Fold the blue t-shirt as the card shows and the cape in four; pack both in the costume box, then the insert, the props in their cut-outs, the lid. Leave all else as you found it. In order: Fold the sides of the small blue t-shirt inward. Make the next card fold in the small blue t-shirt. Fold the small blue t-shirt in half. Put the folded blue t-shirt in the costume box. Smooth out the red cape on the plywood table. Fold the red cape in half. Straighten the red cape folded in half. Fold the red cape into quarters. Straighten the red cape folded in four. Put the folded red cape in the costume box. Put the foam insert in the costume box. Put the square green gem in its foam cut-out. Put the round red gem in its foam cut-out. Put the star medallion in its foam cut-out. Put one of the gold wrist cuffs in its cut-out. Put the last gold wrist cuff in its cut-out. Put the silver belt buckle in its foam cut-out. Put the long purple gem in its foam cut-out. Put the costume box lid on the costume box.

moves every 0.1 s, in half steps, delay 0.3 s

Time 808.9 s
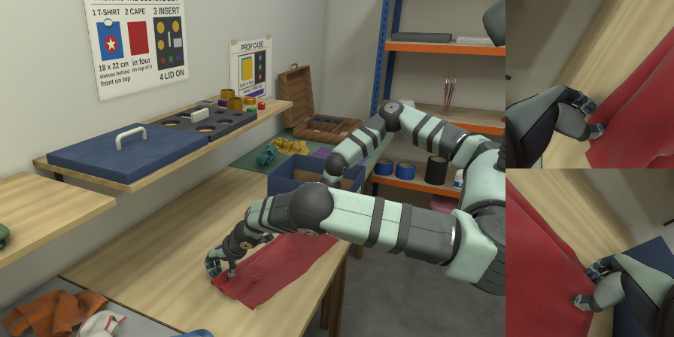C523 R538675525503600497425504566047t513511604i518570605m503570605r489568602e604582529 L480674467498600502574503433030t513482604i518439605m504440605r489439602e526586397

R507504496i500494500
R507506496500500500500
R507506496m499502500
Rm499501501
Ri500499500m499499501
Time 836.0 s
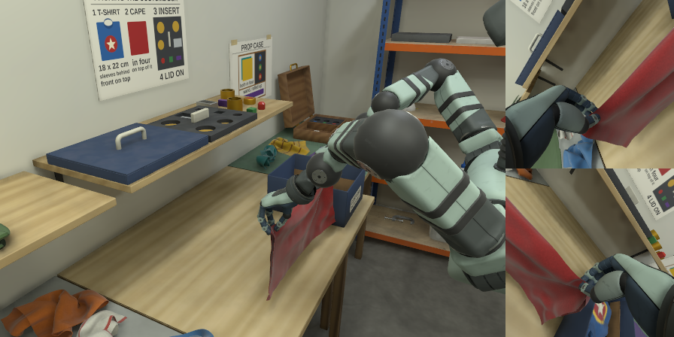C523 R550624514493600504413492548000t513535602i518547605m504547604r489543602e631552528 L511624443494600503587507452000t513464603i518454605m503451605r489457603e544548369

R469526517500500498500 L469526517500500498500
R467530517498500498500e467526507 L467530517499500496500
R467532517497500496500e467528507 L467530517499500496500
R467532517497500496500 L467530519499500496500
R467530517 L467532517497500496500
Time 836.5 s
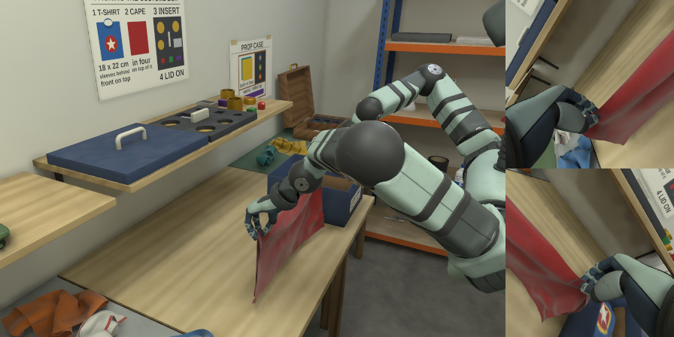C523 R542631519496600502412495548000t513535602i518547605m504547604r489543602e624557529 L503631447497600502587504452000t513464603i518454605m503452605r489457603e539554374

R467530517498500498500 L467532517
R469532517497500496500 L469532517498500498500
R469534519497500495500 L469532517497500496500
R469534517 L471534518499500494500
R471536516499500496500 L471536516499500494500
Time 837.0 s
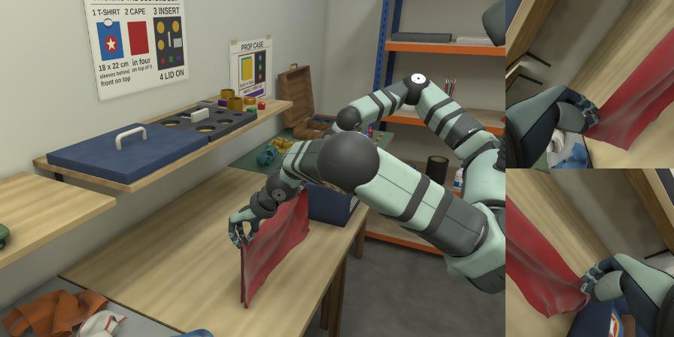C523 R533640524500600500412500548000t513535602i518547605m504547604r489543602e615563528 L493640453500600500588500452000t513464603i518454605m503452605r489457603e534560382

R470536514497500495500 L471536516497500495500
R472536514497500495500 L470536514497500496500
R473536516497500495500 L473536516497500496500
R473536516497500495500 L473538516497500495500
R472536514497500495500 L473538516497500495500
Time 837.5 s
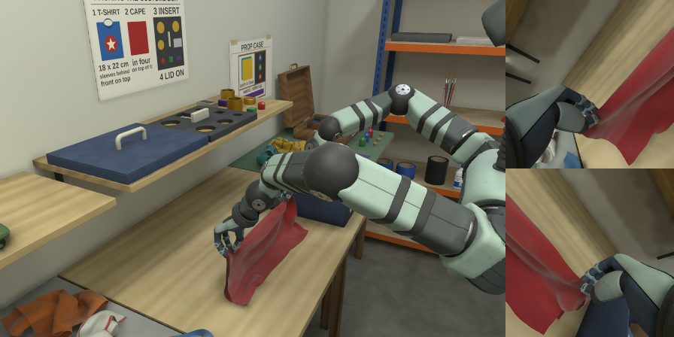C523 R524650528505600497412506548000t513535602i518547605m504547604r489543602e605570526 L485650457505600497587494452000t513464603i518454605m503452605r489457603e531568391

R472538514497500495500 L472538514497500495500
R472540514497500495500 L474538513497500495500
R475540515497500495500 L474538513496500493500
R478536513497500495500 L478536513497500495500
R482534510497500495500 L482534510497500495500
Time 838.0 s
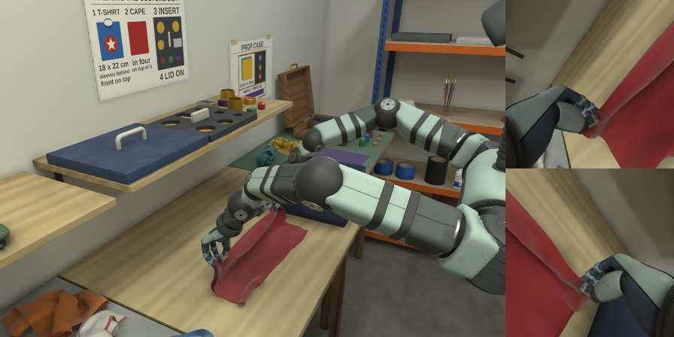C523 R516661533511599494413513548000t513535602i518547605m504547604r489543602e595580520 L477661462511599494587487452000t513464603i518454605m503452605r489457603e530578401

R487530507497500495500 L487530507497500495500
R491526504 L491526506
R495520503500500498500 L495520503500500498500
R496516503500500498500 L496516501498500498500
R500510500 L498510500
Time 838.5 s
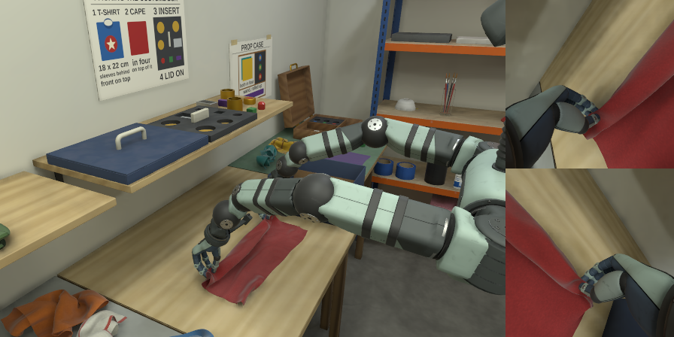C523 R511670536516598491414519547000t513535602i518547605m504547604r489543602e588591514 L472670465517598491586481452000t513464603i518454605m503452605r489457603e531590411

R502506500 L502510500500500498500
hold
hold
R504498497500500500500
hold
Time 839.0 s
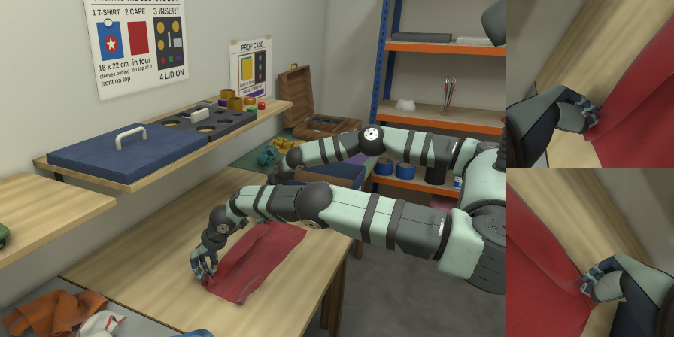C523 R510673537517598491414520547000t513535602i518547605m504547604r489543602e586595511 L471673466519598490585479452000t513464603i518454605m503452604r489458603e532594414

hold
hold
hold
R506496499
hold
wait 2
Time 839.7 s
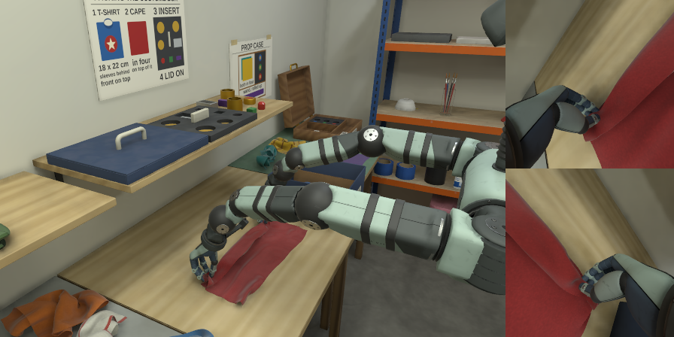C523 R510673536517598491414520547000t513535602i518547605m504547604r489543602e586595511 L471673466519598490585479452000t513464603i518454605m503452604r489458603e532594414

Rt501509497i499494498m500498499r500501500 Lt501491497i499508497m500503499r500499499
Rt500501499i500499499m500502500r500505500 Lt501499500i499501499m500499500r500494500
Rt499492502i500505501m499506501r500507500 Lt500508502i499494500m500495501r500488501
Rt499489502i500508501m499507501r501507500 Lt500512502i500492500m500494501r501492500
Rt499489502r500508500 Lt500512501i500492500r501493499
Rt500494501m500503500 Lt500507500i500496500
Ri500501500 Lt500502500r500497500
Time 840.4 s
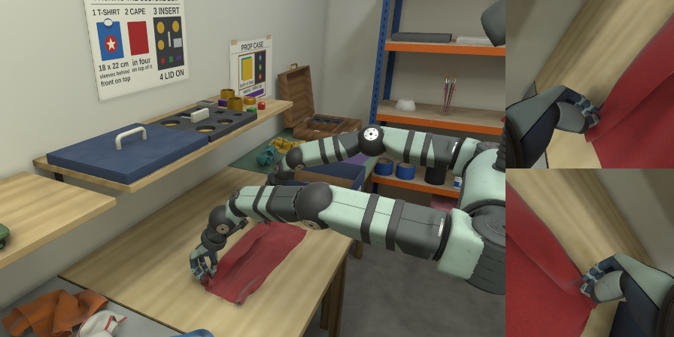C523 R510673537517598491414520547006t513532603i518549605m503551605r489549602e586594511 L471673466519598490585479452005t513467604i517451605m503449605r489450603e532594414

hold
hold
R506498499500500498500
hold
R504498497
L503496495
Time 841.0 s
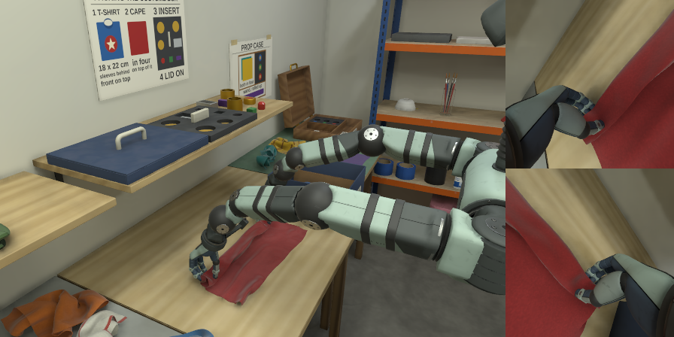C523 R510673537518598490414520547019t512523605i518555606m503555605r489555602e586595511 L471673466519598490585479452018t513476604i518446605m503445606r490445602e532594414

hold
R504496497t500498500i500503500m500503500r500503500 L504496497500500502500t500503500i500497500m500497499r500497500
R504494497500500502500t500494500i500506500m500506500r500506500 L505494497501500504500t500507500i500493500m500493499r500493500
R505490497501502506500i500506500m500506500r500506500 L505490497501498506500
R505484497504502509500 L505484497504498509500
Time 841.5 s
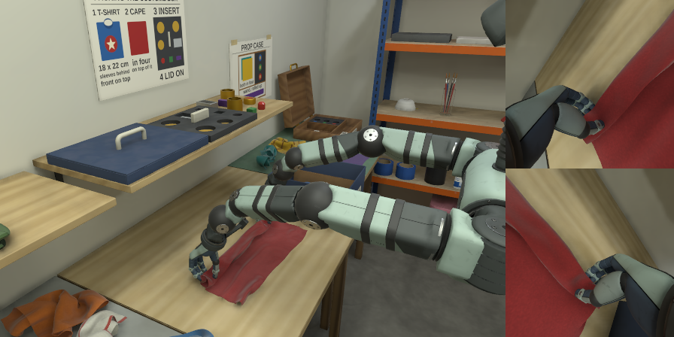C523 R510673537518598490414521547019t512523605i518555606m503555605r489555602e585595511 L471673465519598490585479452018t513476605i518446605m503445606r490445602e532594414

R505478497506500511500i500502500 L506478501506500511500
R503472495506500511500 L506474501506500511500
R503474493506500511500t500498500i500502500m500502500r500502500e518486519 L508476500506500511500t500503500i500497500m500497500r500497500
R503480493507500513500t500495500i500505500m500505500r500505500 L506480501509500513500t500506500i500494500m500494500r500494500
R502484491509500516500t500491500i500508500m500508500r500508500 L509484504509500516500t500509500i500491500m500491500r500491500e491494475
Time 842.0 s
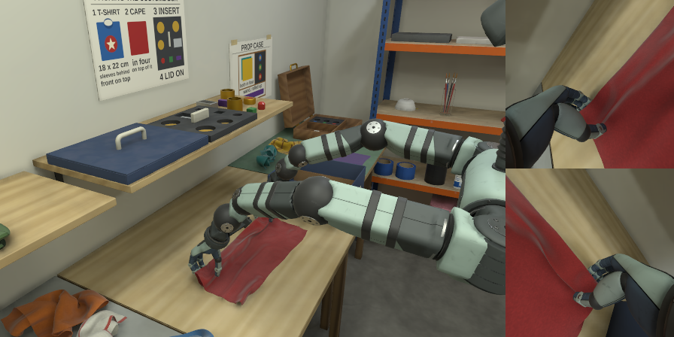C523 R510670536512599493413514548031t512518605i518561606m503561605r489562602e589590515 L471670466512599493587486453031t513483604i518439605m503439605r490438602e531589410

R501488485510500518500t500489500i500510500m500510500r500510500 L514488507510500518500t500509500i500491500m500491500r500491500e493494477
R502490481510500518500 L518490509510500518500t500507500
R503490477510500518500 L523488512510500518500
R503492473510500518500 L526490515510502518500
R502492471510500518500 L528492517510500518500
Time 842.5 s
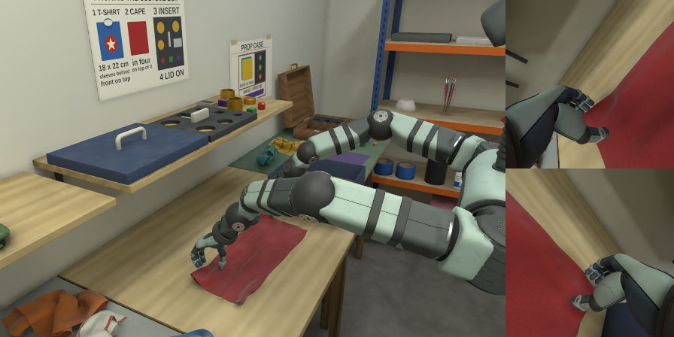C523 R509665534497600502413497548050t512508605i518571606m503571605r489571602e595585522 L473665467496600502588504452051t513492605i518429605m503429605r490428602e529583402

R502494471509500516500 L528494517509500516500
R502496471507500515500 L526496517509500514500
R501498473507500513500 L523498514507500513500
R502498479506500511500 L520500510506500509500
R503500483504500507500 L516500507504500507500
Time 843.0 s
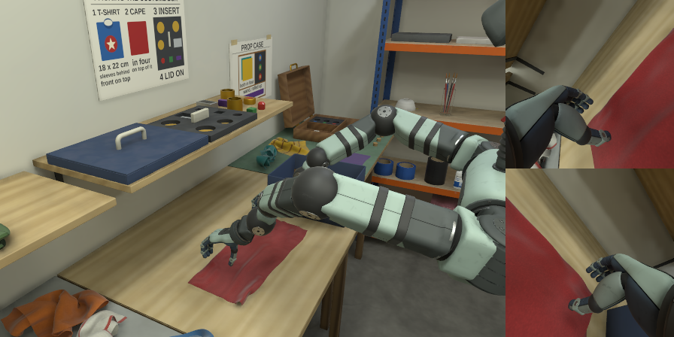C523 R509663527481598511415478547055t512505605i518573606m503573605r489573602e597583523 L479663472480597511585523453055t513495605i518427605m503427605r490427602e529581401

R502500489 L509498506503500505500
R501498494500500502500 L507498503
hold
hold
hold
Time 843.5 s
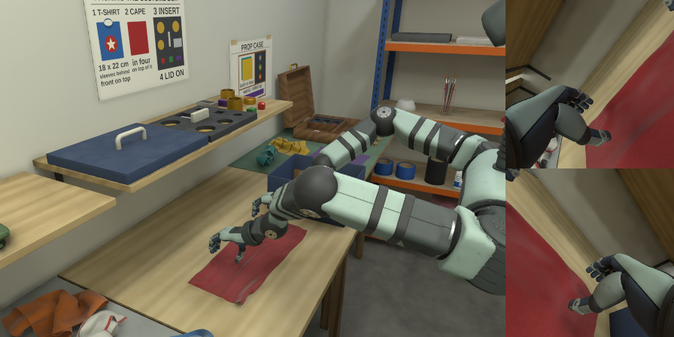C523 R508663523474595514416470546055t512505605i518573606m503573605r489573602e596583522 L482663475473595515583531454055t513495605i518427605m503427605r490427602e529581403

hold
hold
R500498500
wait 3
R502498498500498500500t500499500i500501500r500499500 L502498498500502500500
R503496495500496500500t501504500i500498500m500498500 L501496496
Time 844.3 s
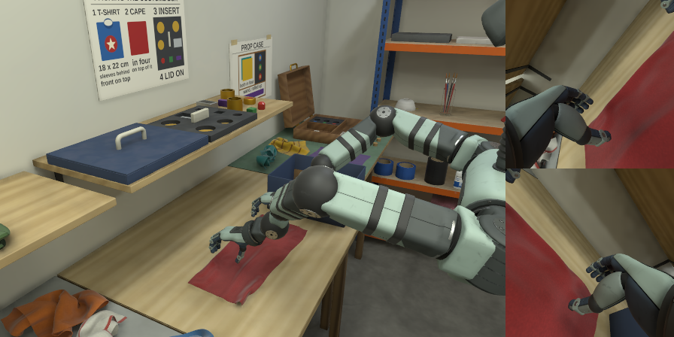C523 R508663523473595514417470546055t512505605i518573606m503573605r489573602e596583522 L482663475473595515583531454055t513495605i518427605m503427605r490427602e529581403

R505494493500494498500t501500500i500499500m500499500 L502492491500504498500
R506492491500490498500t500502500 L502490487498506498500
R507490486500486498500t500508500i500495500m500497500 L502488481498508498500
R509486484499484496500t500500499i500500499m500499500 L502486477497508496500
R508484480499480494500t500498500i500501500m500501500 L503482473497510496500
R509484476499476494500e512492510 L504480471497514496500
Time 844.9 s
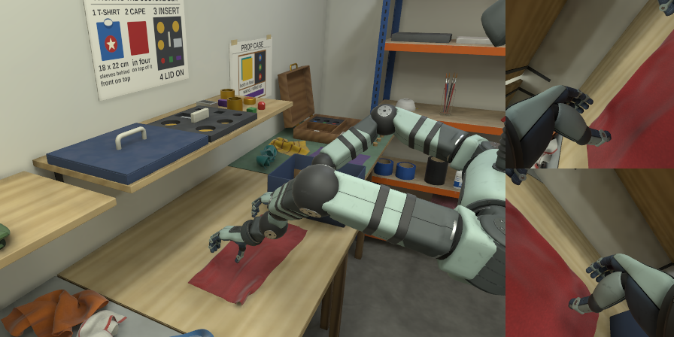C523 R509662521474596512413471541053t513507605i518572606m503572605r489573602e598581523 L482662473474595515582530451055t513495605i518427605m503427605r490427602e529579399

R511484473499472494500t500498500m500501500e515492511 L505478464497516495500
R511486471498470492500e511490506 L506478460497516495500
R510488469498470492500e507492503 L506478458497516495500
R510488467498470492500t500501500i500499500m500499500r500498500e505496503 L508478458497516495500
R510492467498468492500t500503500 L509480455495516495500
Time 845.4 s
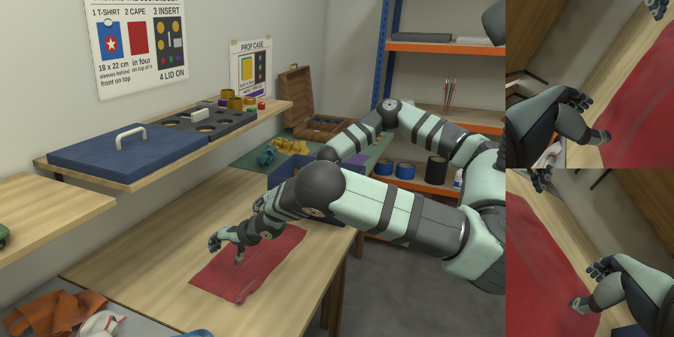C523 R511659515477597506405477521053t512506605i518572606m503572605r489573602e602578526 L483657465480597515576525440055t513495605i518427605m503427605r490427602e528573387

R510496467501468494500t500509500i500496500m500497500 L509482455495516495500
R509498465503468495500t500501500i500501500m501500500 L509482453495516495500e506494448
R509500462503466495500i500500499m500499500 L511482453495516495500
R509500464503466495500i500501500 L514482450495516497500
R509498464501468496500 L516482450493516497500
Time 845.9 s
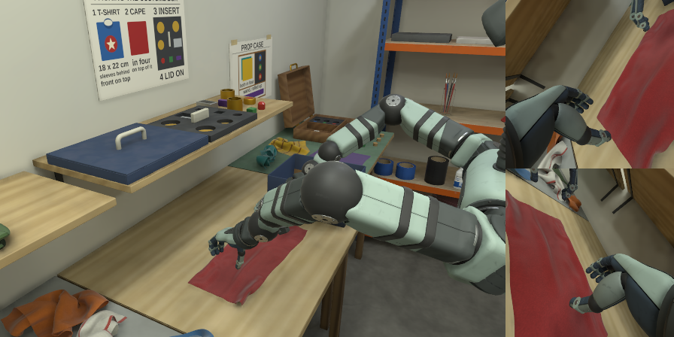C523 R513657506483599500402484492046t513511605i518570606m503570605r489571602e603576526 L485652453486598513567519429055t513495605i518427605m503427605r490427602e530568373

R509500464501468496500 L518484449493516495500
R509502464503468495500 L518484449495516495500
R506502460503468495500m500501500 L518484447495516497500
R506500458503468495500 L519486445493516497500
R506502458501466496500 L521486443493516497500
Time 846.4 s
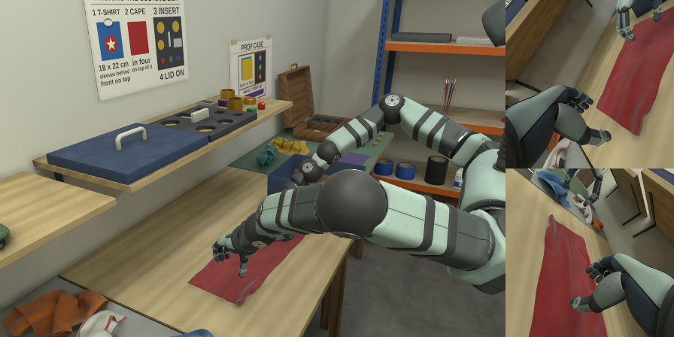C523 R515657497488599498407488464050t512509605i518571606m503570605r489571602e601575524 L488648441491599510557513419055t513495605i518427605m503427605r490427602e533566361

R508504460501466496500 L525486442495516495500
R508506460503468495500 L525486442495516495500
R506506458503468495500 L525486442493516497500
R504506460501470496500 L523488444493514497500e524508458
R505506464501472496500 L525490450495512497500
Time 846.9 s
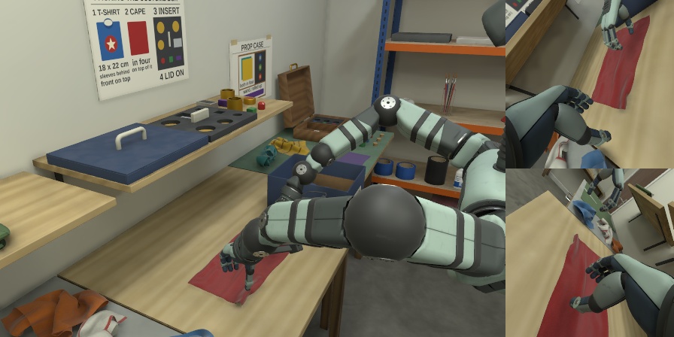C523 R516658485493600498423493437050t512509605i518571606m503571605r489571602e596575519 L493644425495600506544508411055t513495605i518427605m503427605r490427602e540565347

R504506469502476498500 L522492457495512497500
R505506473502480498500 L519492462495510497500
R503504477502484498500 L516494468496508499500
R503502483502488498500 L514494477498506498500
R504502489500492500500 L511496484498504498500
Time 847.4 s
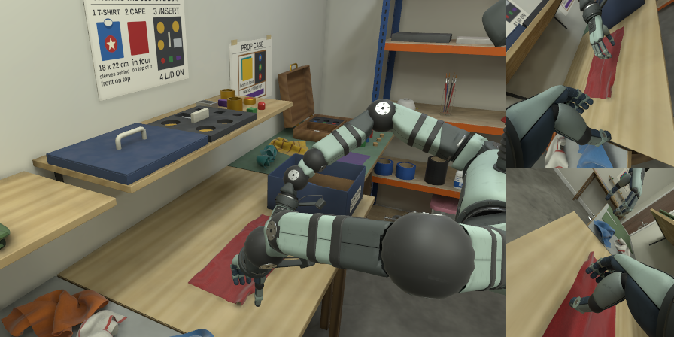C523 R517660474498600499444498417050t512509605i518571606m503571605r489571602e589577511 L500641409499600502531502405055t513495605i518427605m503427605r490426602e548567334

R503500493500496500500 L506496491
R504500497500498500500 L505498497
hold
hold
hold
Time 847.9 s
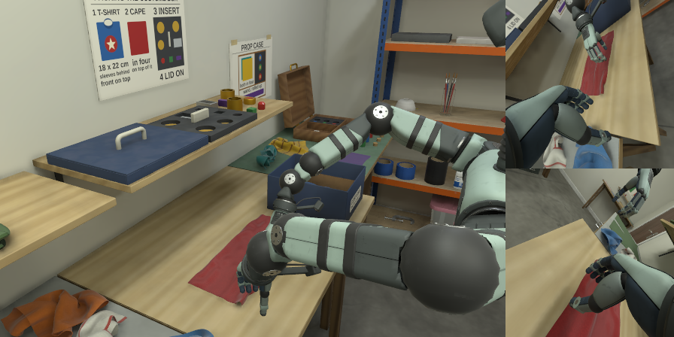C523 R517661470500600500451500413050t512509605i518571606m503571605r489571602e587578508 L502641404500600500528500404055t513495605i518427605m503427605r490426602e551567331

hold
hold
L502496502
hold
L502498502
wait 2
B501500500
B507496500
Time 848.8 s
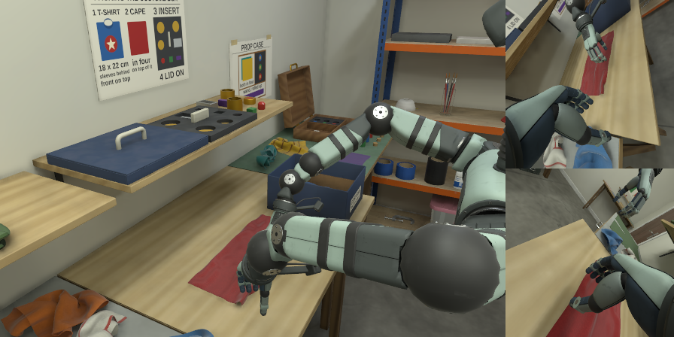C523 R517661470499600500452499412050t512509605i518571606m503571605r489571602e587578508 L502641404500600500528500404055t513495605i518427605m503427605r490426602e551567331

B518490500
R501502506 B530484500
B539480499
R498502509 B542478499
B539479500
B532483500
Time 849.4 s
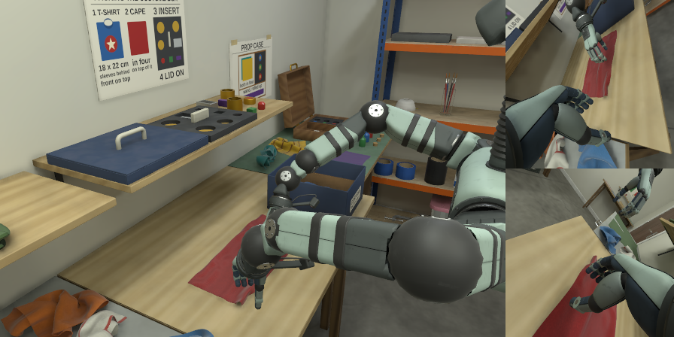C523 R513661476499600500452500412050t512509605i518571606m503571605r489571602e583578515 L498640410500600500528500404055t513495605i518427605m503427605r490427602e546567339

B521489500
hold
hold
hold
hold
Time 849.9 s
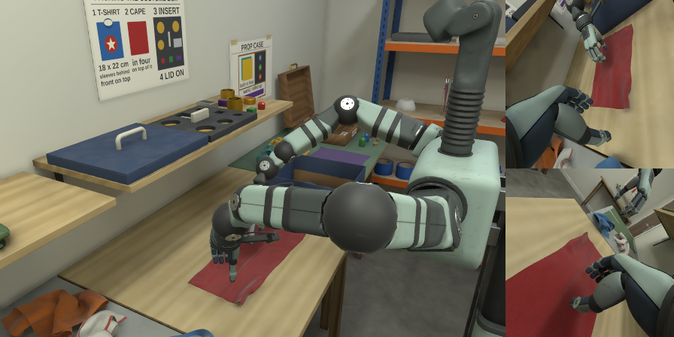C523 R501662496500600499452499413050t512509605i518571606m503571605r489571602e571577533 L485641430500600500528500404055t513495605i518427605m503427605r490426602e535567356

hold
hold
hold
hold
hold
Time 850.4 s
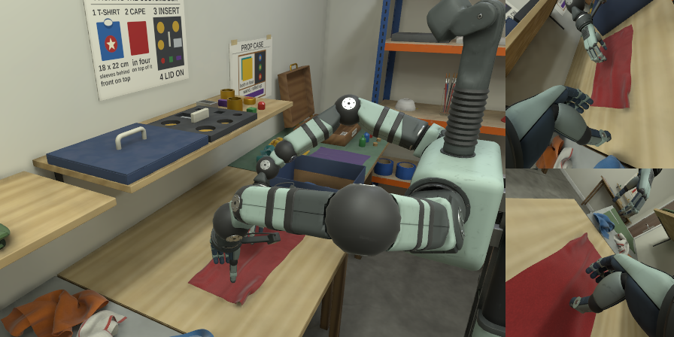C523 R501661495499600500452499413050t512509605i518571606m503571605r489571602e572578533 L486641429500600500528500404055t513495605i518427605m503427605r490427602e534567356

hold
R500504502
R498510502
R496518503
R495524503
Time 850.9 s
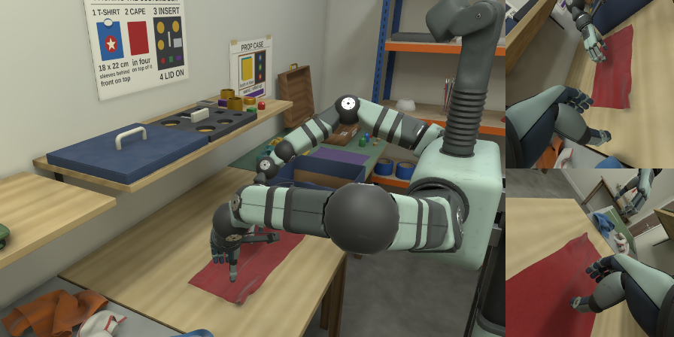C523 R501661495499600500451499413050t512509605i518571606m503571605r489571602e571578533 L486641429500600500528500404055t513495605i518427605m503427605r490427602e534567356

R496526503
R498528502
R502528502
R502526500
R502520500
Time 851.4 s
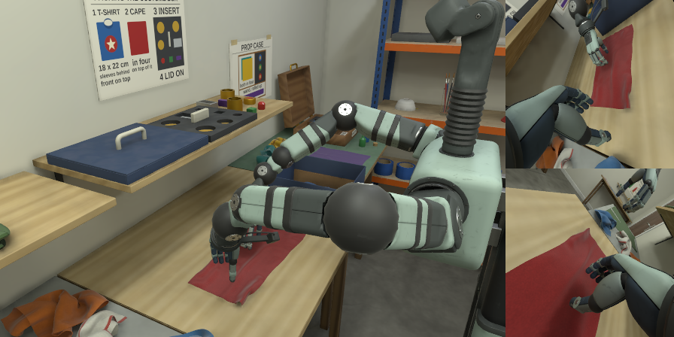C523 R499668496500600500452499413050t512509605i518571606m503571605r489571602e569584532 L486641429500600500528500404055t513495605i518427605m503427605r490426602e534567356

R504514501498500500500
hold
R502500502
hold
hold
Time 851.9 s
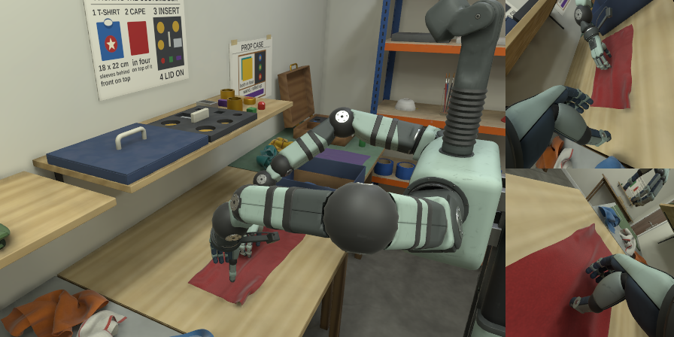C523 R499673496500600499452499412050t512509605i518571606m503571605r489571602e568587531 L486641429500600500528500404055t513495605i518427605m503427605r490426602e534567356

hold
R504502499
R504506499
R502506502
R502506502
R502506500
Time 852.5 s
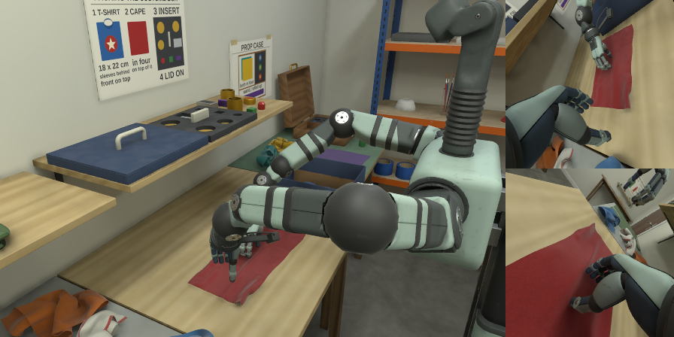C523 R500674496500600499452499412050t512509605i518571606m503571605r489571602e568588531 L486641429500600500528500404055t513495605i518427605m503427605r490426602e534567356

R502506500
R504506501
hold
R504508501
hold
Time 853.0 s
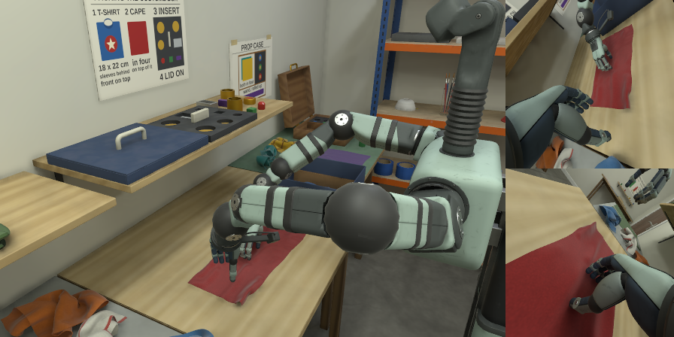C523 R499675496499600499452499412051t512508604i518571606m503571605r489571602e568589531 L486641429500600500528500404055t513495605i518427605m503427605r490426602e534567356

R504506501
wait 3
R504508501500500500500
Rm500499500
R504508501502498498500
hold
Rt500501500
hold
hold
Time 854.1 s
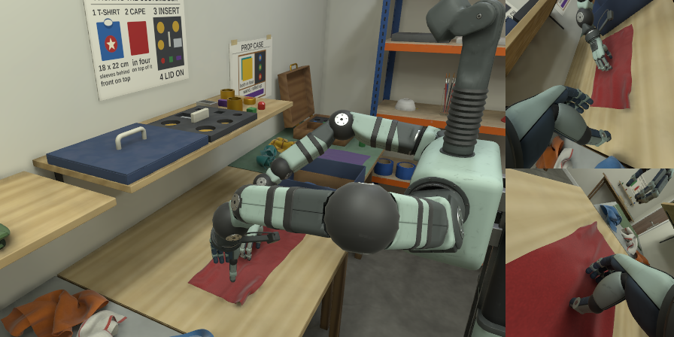C523 R499675496500600500452500412051t513508604i518571606m503570605r489571602e567589530 L486641429500600500528500404055t513495605i518427605m503427605r490427602e534567356

Rt500503500i500497500m500498500r500498500
Rt500508500i500496500r500494500
Rt501516499i500492500m500496500
Rt501522497i500488499m500494500
Rt501520496i500488498m500493499r500496500
Ri500489498m500492499r500494500
Rt500504499i500493499r500492500
